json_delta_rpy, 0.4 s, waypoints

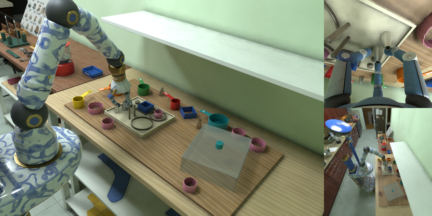R 501 49 919, 21 5 -98, 14 99 8, 36, tips 0 -26 146, 23 12 146, -23 12 146. Base. Camera -218 -804 1585, 65 55 -52, 68 -73 6

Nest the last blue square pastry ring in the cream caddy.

{"arm": {"position": {"x": 3.9, "y": -6.1, "z": 31.3}, "rotation": {"roll": 0.0, "pitch": 0.0, "yaw": 0.5}, "grip": 0.27, "thumb": {"thumb_x": 0.0, "thumb_y": -0.9, "thumb_z": 1.0}, "index": {"index_x": 1.6, "index_y": 1.3, "index_z": 1.0}, "middle": {"middle_x": -0.6, "middle_y": 0.8, "middle_z": 0.0}}, "base": {"forward": 0.1, "left": 0.0, "turn_left": 0.0}}
